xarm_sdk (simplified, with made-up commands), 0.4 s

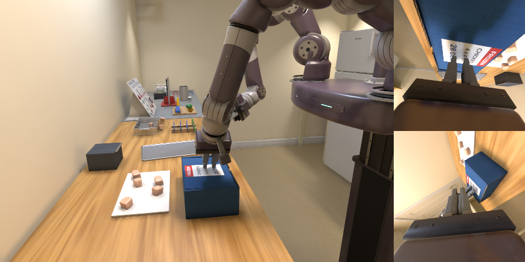R 379 -194 192, 75 56 -34, -42 0 -91, 6. L 453 -16 109, 4 -50 -86, 100 -1 5, 16. Base. Camera 545 671 423, -8 -95 -29, -99 9 -4
right.set_servo_cartesian([379.2, -193.7, 191.6, -110.6, 13.8, -58.2])
right.set_gripper_position(57)
left.set_servo_cartesian([452.9, -16.2, 108.6, 176.6, 30.0, 88.0])
left.set_gripper_position(144)
base.move(0.0, 0.0, 0.0)

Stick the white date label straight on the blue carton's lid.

right.set_servo_cartesian([379.7, -193.5, 191.9, -110.5, 13.7, -58.2])
right.set_gripper_position(74)
left.set_servo_cartesian([431.7, -16.8, 107.3, 177.6, 30.0, 88.5])
